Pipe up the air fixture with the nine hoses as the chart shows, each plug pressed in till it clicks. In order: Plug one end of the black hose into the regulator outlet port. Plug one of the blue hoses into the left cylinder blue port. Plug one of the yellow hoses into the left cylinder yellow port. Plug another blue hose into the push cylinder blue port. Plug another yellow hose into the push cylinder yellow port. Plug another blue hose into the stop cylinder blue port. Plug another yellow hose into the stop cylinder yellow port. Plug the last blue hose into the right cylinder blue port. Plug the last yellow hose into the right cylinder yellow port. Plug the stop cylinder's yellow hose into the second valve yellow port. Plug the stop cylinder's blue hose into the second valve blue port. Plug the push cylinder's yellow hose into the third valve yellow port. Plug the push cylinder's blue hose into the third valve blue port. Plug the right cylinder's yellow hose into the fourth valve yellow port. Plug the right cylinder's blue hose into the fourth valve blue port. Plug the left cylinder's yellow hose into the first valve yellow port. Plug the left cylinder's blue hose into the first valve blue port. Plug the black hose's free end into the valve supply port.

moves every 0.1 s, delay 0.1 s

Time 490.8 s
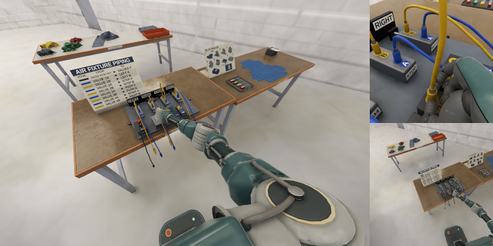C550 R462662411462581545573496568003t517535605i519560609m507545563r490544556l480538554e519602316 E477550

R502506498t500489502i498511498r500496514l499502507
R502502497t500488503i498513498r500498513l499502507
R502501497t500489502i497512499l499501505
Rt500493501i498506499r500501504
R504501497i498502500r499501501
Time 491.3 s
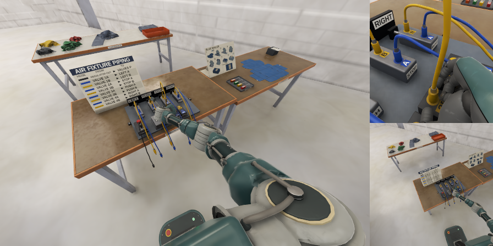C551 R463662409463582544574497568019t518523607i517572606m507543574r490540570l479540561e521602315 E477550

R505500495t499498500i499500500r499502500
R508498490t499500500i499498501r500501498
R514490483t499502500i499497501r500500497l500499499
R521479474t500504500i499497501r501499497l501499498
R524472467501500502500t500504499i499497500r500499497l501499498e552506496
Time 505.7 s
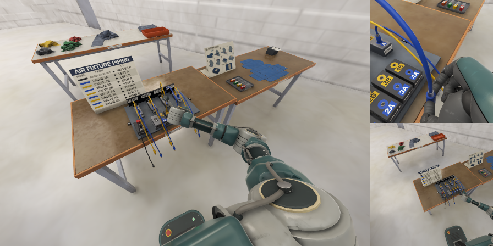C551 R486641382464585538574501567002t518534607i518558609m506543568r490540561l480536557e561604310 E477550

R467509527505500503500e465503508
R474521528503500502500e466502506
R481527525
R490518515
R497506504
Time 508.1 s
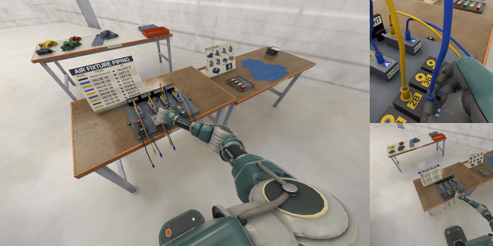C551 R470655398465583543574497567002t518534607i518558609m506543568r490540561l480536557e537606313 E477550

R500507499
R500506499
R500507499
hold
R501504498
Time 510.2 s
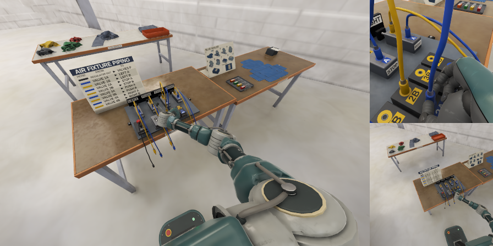C551 R470660400465581547574493567002t520533606i518558608m506543568r490540561l480536557e535608313 E477550

R500514499
R501516498
R501518498
R501519498
R501519499
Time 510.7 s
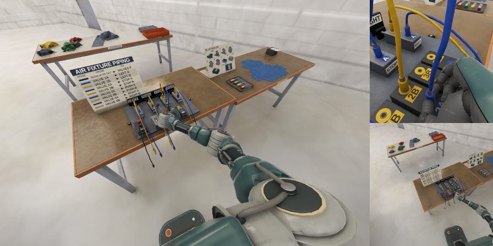C550 R470661400464581547573493567002t521533606i518558608m506543568r490540561l480536557e535609313 E477550

hold
hold
R501510498t499522487i505478485l500500501
R501504498499501499500t499511495i502489495l500500501
R500502498t500500499i500499500l501500500
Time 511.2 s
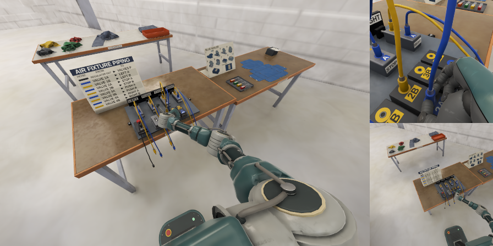C551 R470661399464581546574494567002t522533606i518558608m506543567r490540561l480536557e535609312 E477550

R500502498t500499500i500501500l501500500
R500501497t500498500i500502500
R502499496t500497501i500503500
R505496493t500496500i500504500
R509493487t498493500i499508500m500500503r500500502l500501501
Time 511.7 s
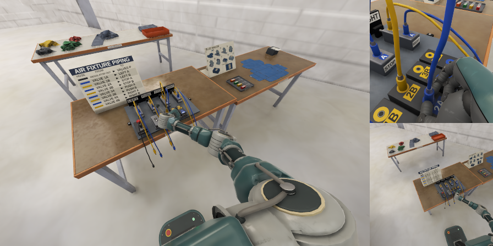C551 R471661397465582546574493567006t522530606i518561608m506543567r490540561l480536557e536609310 E477550

R515484479t497496500m500500505l500501500
R519474472500500501500t496498500m500500505r500500502l500501500e538498496
R520469469500500503500r500500502l500501500
R519469467500500504500m500500502r500500502
R517471465499499504500r500500502
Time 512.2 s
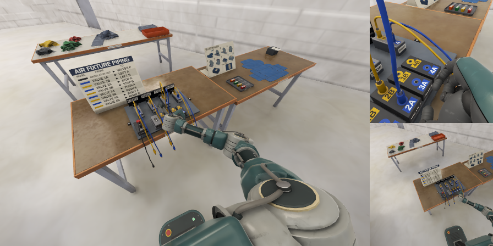C551 R480650385463580547574495567015t518526606i517568608m506543573r490540563l479537558e552610308 E477550

R515474463498499503500r500500502l500501501e531495492
R511484461494498500500e524495494
R507497460489497497500e515497496
R503508463487496494500l500501501e507499497
R500514466486495493500
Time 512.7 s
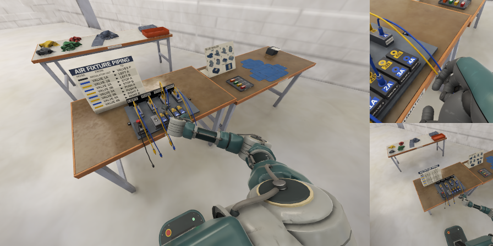C551 R487642365461585536572503570015t518526606i517568608m506543574r490540566l479538559e566608305 E477550

R498516468485495492500
R499518469485495492500
R499525471486495492500
R499533474488496493500
R499541483492498496500e496508493
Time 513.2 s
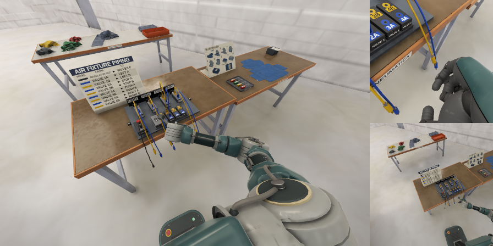C551 R488654348472596510566512574015t518526606i517568608m506543574r490540566l479539560e565610303 E477550

R500546492497499498500e497508493
R499547499
R497547503
R495546507500500500500
R494542509
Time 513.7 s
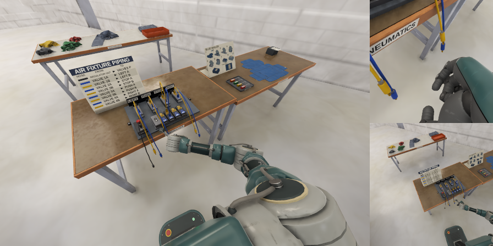C551 R487679346475597504565514574015t518526606i517568608m506543574r490540566l479539560e561616299 E477550

R496525506e489504500
R498508502
hold
hold
R487500512495499497500
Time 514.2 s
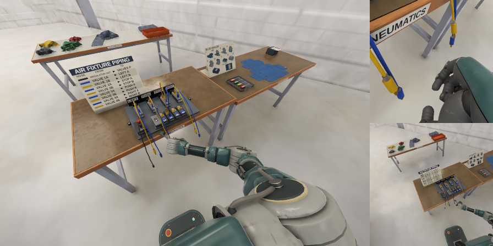C551 R485688348475597504565514574015t518526606i517568608m506543574r490540566l479539560e557618298 E477550

R475501524490498495500
R470504525490498495500
R476508518494498497500
R487505508498499499500
R497500502
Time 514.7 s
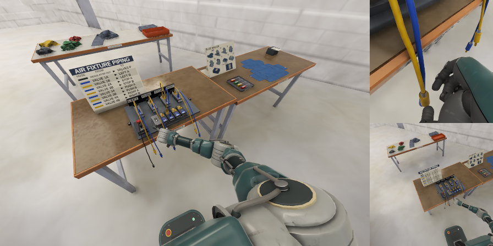C551 R475691357482598491564519574015t518526606i517568608m506543574r490540566l479539560e540617303 E477550

hold
R500499499
R498500499t500503500i500497500
R496500501t500505500i500495500
R494500502i501495500
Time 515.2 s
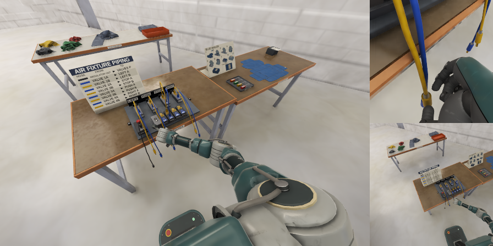C551 R474691358482598491564519574013t518527606i517567608m506543574r490540566l479539560e537617303 E477550

R496500501i501495500
Ri501495500
R499499499t500502500i500495500
Rt500503500i500495500
Rt500503500i500495500
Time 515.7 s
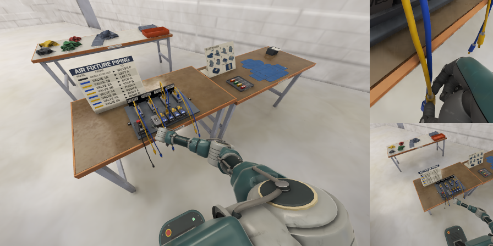C551 R473691359482598491564519575005t518531606i518559608m506543574r490540566l479539560e536616304 E477550

Rt500504498i501494497
Rt501515492i503485490m500500498r500501498l500500498
Rt503524485i505478483m500500497r500500497
Rt503526484i505476481m500500497r500500497l501500497
Rm500500497r500500497
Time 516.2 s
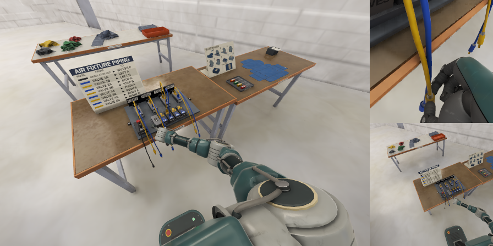C551 R473691359482598491564519574002t517533606i519558609m506543572r490540564l479539558e535616304 E477550

Rt504526483i505475480m500500497r500500497l501501497
Rm500500497r500500497
Rm500500497l502498500
hold
hold
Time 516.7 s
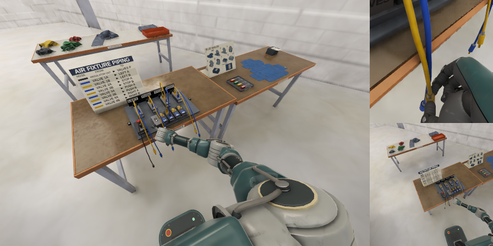C551 R473691359482598491564519574002t517534607i519558609m506543567r491540560l480539555e535616304 E477550

hold
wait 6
R505479493e515496504
R509458488501501501500e528493506
R512448490504502502500e532492505
R513448496507502503500e530491504
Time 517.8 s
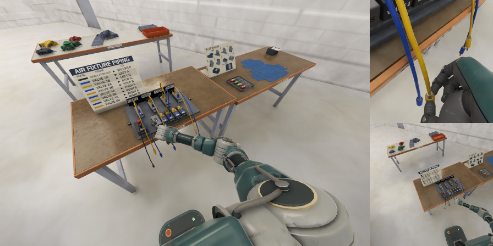C551 R475680356481598493565518574002t517534607i519558609m506543566r491540560l480538556e542615305 E477550

R513449504510503505500e528490504
R514450510512504506500e527489504
R514452515514504506500e524488504
R512454520514504506500e519488505
R508462529512504506500e511489506
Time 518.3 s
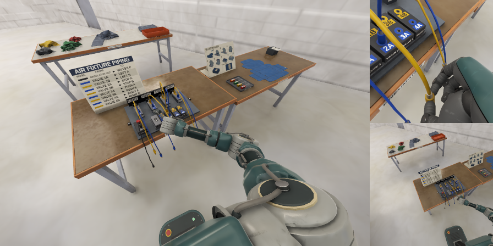C551 R482653362471595515568509573002t517534607i519558609m506543566r491540560l480538556e556610307 E477550

R504472538511504506500e503490508
R501481545510504505500e495491509
R499487548509503504500e490492510
R497489549508502504500e485492511
R496492548508502504500e482493511
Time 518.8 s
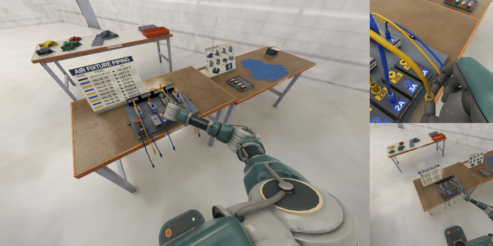C551 R483641386464587533572503569002t517534607i519558609m506543566r491540560l480538556e557604312 E477550

R493500547507502503500e475494511
R489510545506502502500e467495510
R485522540
R483529532502500501500
R488521517
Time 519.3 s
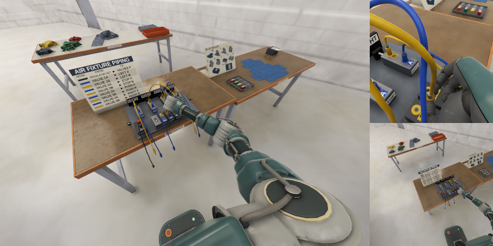C551 R478647411461582542574500568002t517534607i519558609m506543566r491540560l480538556e542601317 E477550

R495508504
hold
hold
hold
hold
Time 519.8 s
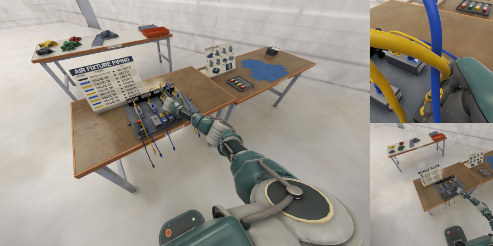C551 R476650414461582543574500568002t517534607i519558609m506543566r491540560l480538556e535601317 E477550

hold
R499500498
hold
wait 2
R496505502495501495500
R493509504490501492500
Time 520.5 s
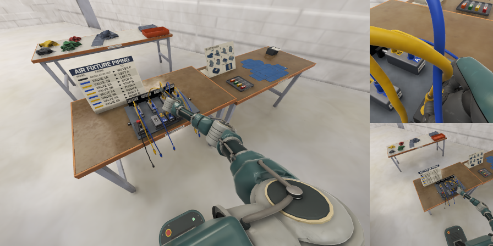C551 R476651414461582543574500568002t517534607i519558609m506543566r491540560l480538556e535601317 E477550

R493506502492500494500
hold
hold
hold
hold
